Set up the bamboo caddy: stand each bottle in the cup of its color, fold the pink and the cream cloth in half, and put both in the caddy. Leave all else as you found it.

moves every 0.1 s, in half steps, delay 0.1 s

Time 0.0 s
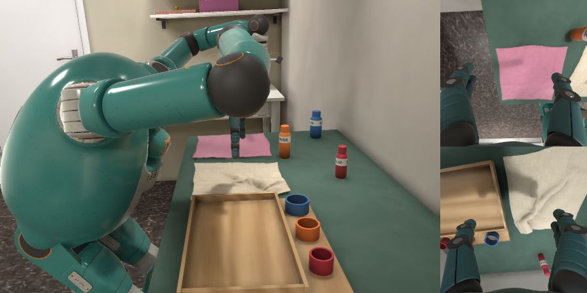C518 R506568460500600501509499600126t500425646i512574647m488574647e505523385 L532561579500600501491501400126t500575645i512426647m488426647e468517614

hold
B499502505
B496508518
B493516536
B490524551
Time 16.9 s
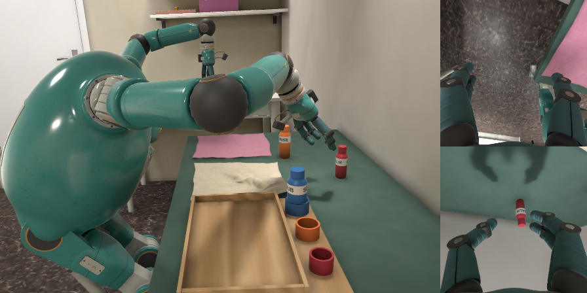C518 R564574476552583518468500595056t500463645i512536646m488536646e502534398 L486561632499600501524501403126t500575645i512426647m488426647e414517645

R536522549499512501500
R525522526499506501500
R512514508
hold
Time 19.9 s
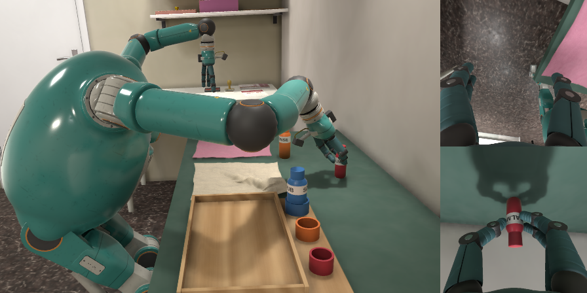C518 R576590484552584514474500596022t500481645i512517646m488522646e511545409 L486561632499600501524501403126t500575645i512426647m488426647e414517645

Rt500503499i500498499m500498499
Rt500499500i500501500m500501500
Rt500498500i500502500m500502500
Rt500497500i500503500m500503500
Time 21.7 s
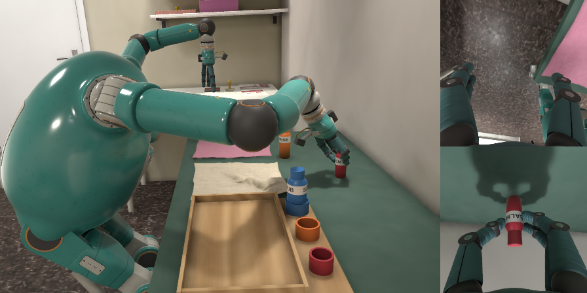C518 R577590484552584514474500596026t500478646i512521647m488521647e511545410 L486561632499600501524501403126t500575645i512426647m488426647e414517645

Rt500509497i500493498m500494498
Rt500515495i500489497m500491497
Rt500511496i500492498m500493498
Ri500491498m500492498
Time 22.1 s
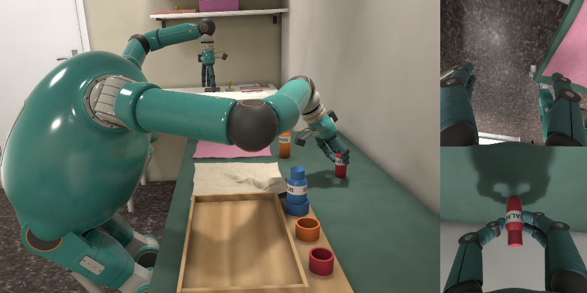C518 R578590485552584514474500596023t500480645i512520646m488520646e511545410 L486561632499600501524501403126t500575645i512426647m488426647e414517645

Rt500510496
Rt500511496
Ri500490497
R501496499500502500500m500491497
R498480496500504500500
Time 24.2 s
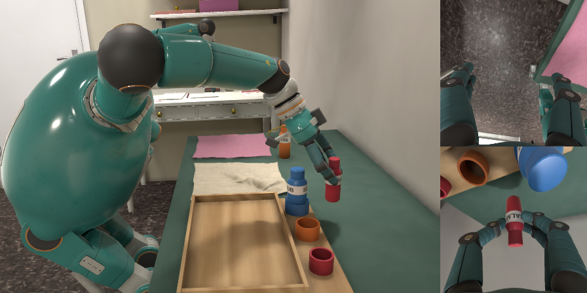C518 R551575416550585483532499595022t500480645i512520646m488520646e463508381 L486561632499600500524501403126t500575645i512426647m488426647e414517645

R463496404500524503500
R464494405500522500500
R463496407499522501500
R466500415499520501500
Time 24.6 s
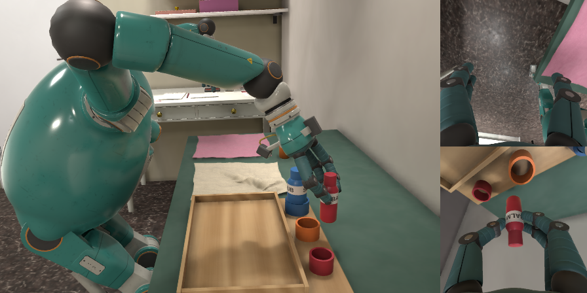C518 R543574395546585475548500588022t500480645i512520646m488520646e450500382 L486561632499600500524501403126t500575645i512426647m488426647e414517645

R471504428500518500500
R481512453500514500500
R490518478499508501500
R498514493499504501500
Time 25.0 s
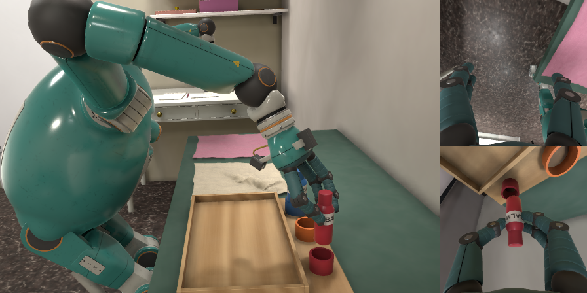C518 R538577383542586470557501582022t500480645i512520646m488520646e445498383 L486561632499600501524501403126t500575645i512426647m488426647e414517645

hold
R500500500
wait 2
R497512500
R494524500
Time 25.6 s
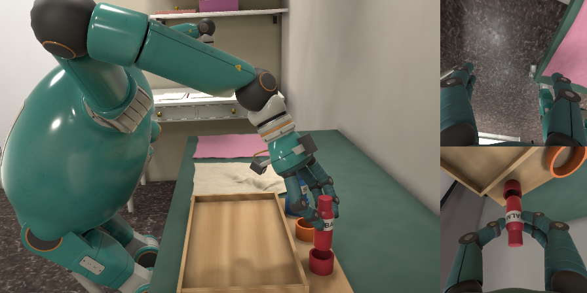C518 R538577383542585470557501582022t500480645i512520646m488520646e446498383 L486561632499600501524501403126t500575645i512426647m488426647e414517645

R497530500
R497532500
R500530500
R500526500
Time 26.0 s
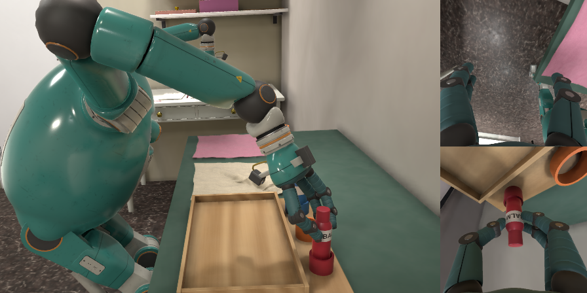C518 R537584383542585470557501582022t500480645i512520646m488520646e449499383 L486561632499600501524501403126t500575645i512426647m488426647e414517645

R500516500501500499500
hold
hold
hold
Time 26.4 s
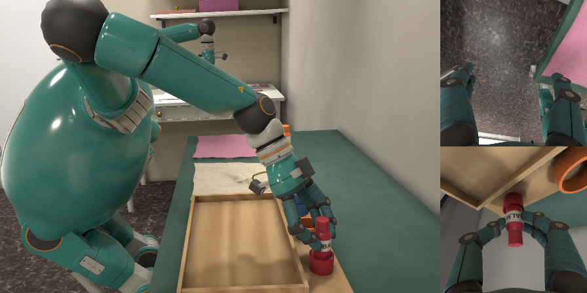C518 R537587383543585470557500582022t500480645i512520646m488520646e449499383 L486561632499600501524501403126t500575645i512426647m488426647e414517645

Rt500507498i500494498m500494498
Rt500501500i500499500m500499500
Rt500499500i500502500m500502500
R500500500t500498500i500503500m500503500
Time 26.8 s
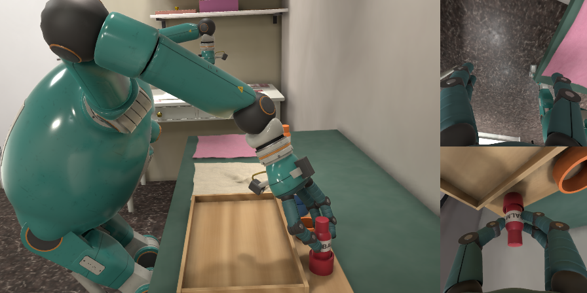C518 R537587383543585470557500582026t500478646i512522647m488522647e449499383 L486561632499600501524501403126t500575645i512426647m488426647e414517645

Rt500497500i500504500m500504500
Rt500492500i500507500m500507500
hold
Ri500504500m500504500
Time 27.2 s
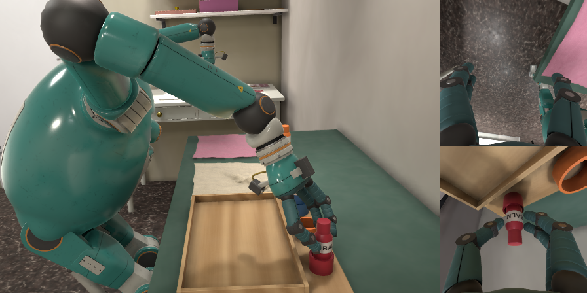C518 R537587383543585470557500582038t500472646i512527647m488527647e449499383 L486561632499600501524501403126t500575645i512426647m488426647e414517645

hold
hold
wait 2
R495480506500498500500t500492500i500508500m500508500e484500499
R491458513500494500500t500489500i500511500m500511500
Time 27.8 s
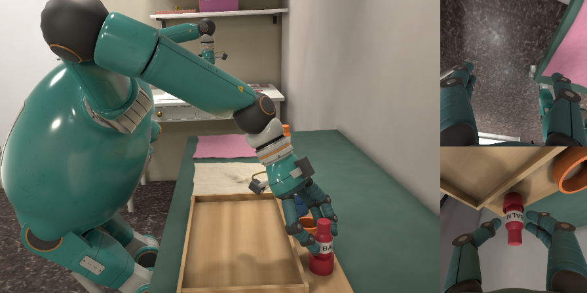C518 R537585383543585470557500582044t500469646i512530647m488530647e448499383 L486561632499600501524501403126t500575645i512426647m488426647e414517645

R487436518500490500500
R484426523500490500500
R485424538500486500500
R488430554501482501500e466498502
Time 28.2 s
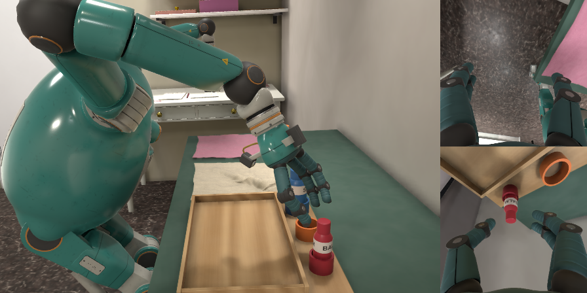C518 R534570389545585474550500587062t500460646i512539647m488539647e439495385 L486561632499600501524501403126t500575645i512426647m488426647e414517645

R492448574501480501500e484520488
R497468589500478500500e506524484
R502486599500476500500e525518487
R505496605500474500500e542514490
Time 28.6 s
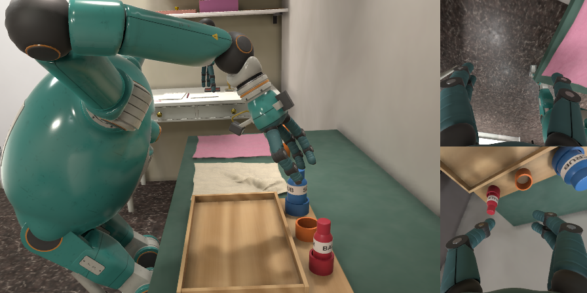C518 R533562408549585482535500594063t500459646i512539647m488539647e439499383 L486561632499600501524501403126t500575645i512426647m488426647e414517645

R506502606500474500500e556518489
R506500603501476499500e563516493
R506500606501476499500e575522495
R505502605500476500500
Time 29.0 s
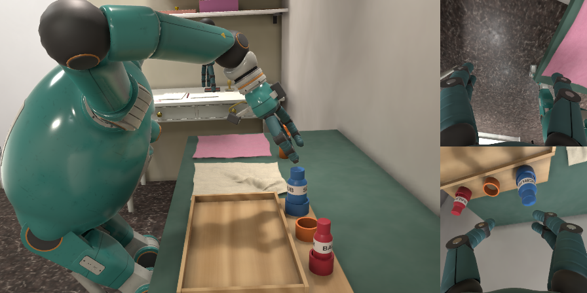C518 R534562431552585491517500599063t500459646i512539647m488539647e453503381 L486561632499600501524501403126t500575645i512426647m488426647e414517645

R506502606500474500500
R506500606501474499500
R506500606501474499500
R506500606501474499500
